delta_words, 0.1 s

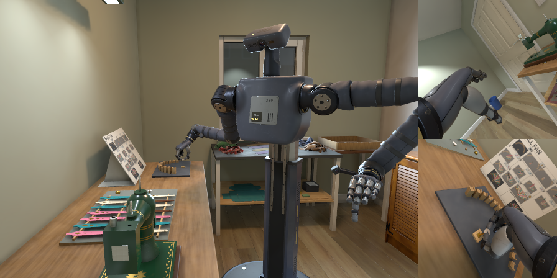R -172 401 1665, -4 100 0, -84 -3 -55, 4, tips 18 32 107, 18 59 108, 7 44 67, -10 41 60, -21 41 54. L 394 306 690, -43 70 -57, 42 72 56, 96, tips 15 12 123, 21 -106 124, 4 -106 125, -13 -107 122, -28 -104 102. Base. Camera 459, 0 16 99, 100 1 0

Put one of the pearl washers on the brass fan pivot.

R down 4 close 3t500501499i501496498m500500500r500500499l500500499 L right 0
